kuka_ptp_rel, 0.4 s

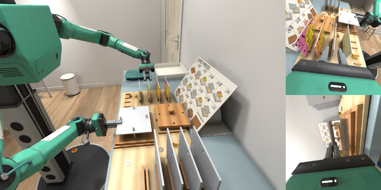R joints 22 44 -89 113 -69 -82 19, 455 -176 880, 100 0 0, 0 0 -100, 4. L joints 58 49 -80 76 -41 57 -94, 623 215 923, 0 -86 -50, -100 0 0, 30. Torso joints 739. Base. Camera 576 -731 1360, 0 86 -51, 100 -5 -7

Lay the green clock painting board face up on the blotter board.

R: PTP_REL {A1 0.30, A2 -0.46, A3 -0.65, A4 -1.12, A5 3.94, A6 1.25, A7 0.34}
R: GRIP(0.0)
L: PTP_REL {A1 -0.05, A2 -1.41, A3 -0.58, A4 0.12, A5 -1.02, A6 -1.50, A7 1.02}
L: GRIP(0.1)
